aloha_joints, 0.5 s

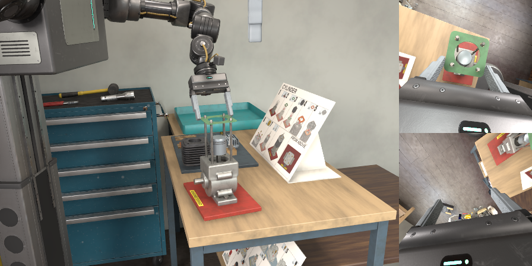R joints 128 25 -128 83 -75 36 141, 585 -293 498, 0 0 -100, 0 100 0, 110. L joints 82 32 -100 117 -48 -20 -82, 479 64 261, 21 -49 -85, -92 -39 0, 89. Torso joints 914. Base. Camera 567 -980 518, -12 95 -29, 99 12 -4
[1.428, 0.556, -1.745, 2.044, -0.837, -0.355, -1.424, 0.81, 2.228, 0.441, -2.238, 1.442, -1.306, 0.624, 2.455, 1.00, 0.914, 0.000, 0.000, 0.000]

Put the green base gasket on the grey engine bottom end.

[1.382, 0.554, -1.755, 2.010, -0.803, -0.374, -1.480, 0.79, 2.227, 0.440, -2.238, 1.440, -1.307, 0.625, 2.454, 1.00, 0.914, 0.000, 0.000, 0.000]
